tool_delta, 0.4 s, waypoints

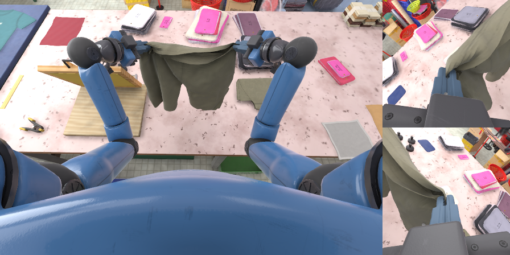R 174 407 507, -49 49 72, 51 -51 70, 3. L -170 407 507, 49 49 72, 51 51 -69, 4. Base. Head 0 66. Camera 984, 0 91 41, 100 0 0

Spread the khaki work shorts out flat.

R496546549491500500498 L497453551509500500501 B500500500
